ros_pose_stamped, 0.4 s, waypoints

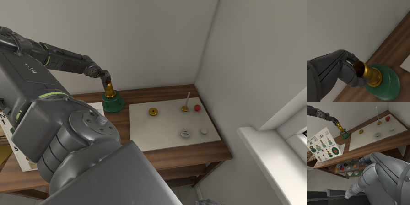R 204 -28 1015, -79 44 -42, 60 70 -39, 81, tips 13 -10 103, 18 89 104, 3 89 105, -11 90 102, -24 88 86. L 275 706 1010, -1 -1 -100, -69 -72 1, 45, tips 14 -12 104, 18 -69 105, 3 -69 105, -11 -63 102, -24 -64 92. Base. Head 50 47. Camera 102 63 1502, 43 52 -73, 77 -64 0
right_pose: {position: {x: 0.2041, y: -0.0280, z: 1.0148}, orientation: {x: -0.387, y: -0.750, z: -0.020, w: 0.536}}
right_gripper: {position: 0.0806}
right_thumb: {thumb_x: 0.0126, thumb_y: -0.0103, thumb_z: 0.1033}
right_index: {index_x: 0.0177, index_y: 0.0890, index_z: 0.1043}
right_middle: {middle_x: 0.0033, middle_y: 0.0895, middle_z: 0.1053}
right_ring: {ring_x: -0.0105, ring_y: 0.0899, ring_z: 0.1022}
right_little: {little_x: -0.0236, little_y: 0.0879, little_z: 0.0858}
left_pose: {position: {x: 0.2755, y: 0.7064, z: 1.0098}, orientation: {x: 0.928, y: -0.372, z: -0.003, w: 0.005}}
left_gripper: {position: 0.0448}
left_thumb: {thumb_x: 0.0136, thumb_y: -0.0118, thumb_z: 0.1043}
left_index: {index_x: 0.0175, index_y: -0.0691, index_z: 0.1051}
left_middle: {middle_x: 0.0026, middle_y: -0.0693, middle_z: 0.1047}
left_ring: {ring_x: -0.0108, ring_y: -0.0628, ring_z: 0.1018}
left_little: {little_x: -0.0235, little_y: -0.0639, little_z: 0.0920}
base: {forward: 0.0000, left: 0.0000, turn_left: 0.000}
head: {pan: 0.880, tilt: 0.823}

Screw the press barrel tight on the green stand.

right_pose: {position: {x: 0.2045, y: -0.0282, z: 1.0148}, orientation: {x: -0.387, y: -0.750, z: -0.020, w: 0.536}}
left_pose: {position: {x: 0.2755, y: 0.7087, z: 1.0106}, orientation: {x: 0.805, y: -0.594, z: -0.002, w: -0.002}}
left_gripper: {position: 0.0298}
left_thumb: {thumb_x: 0.0129, thumb_y: -0.0341, thumb_z: 0.0993}
left_index: {index_x: 0.0169, index_y: -0.0553, index_z: 0.1034}
left_middle: {middle_x: 0.0037, middle_y: -0.0603, middle_z: 0.1037}
left_ring: {ring_x: -0.0108, ring_y: -0.0630, ring_z: 0.1018}
left_little: {little_x: -0.0235, little_y: -0.0642, little_z: 0.0920}
head: {pan: 0.878, tilt: 0.823}
